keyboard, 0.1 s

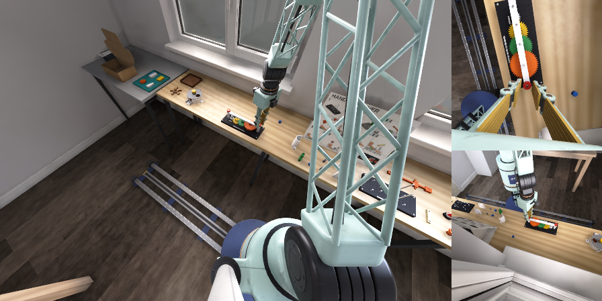R 214 706 657, 0 100 0, 79 0 62, 32. Base. Camera 804, 0 84 54, 100 0 0

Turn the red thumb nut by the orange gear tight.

> q9
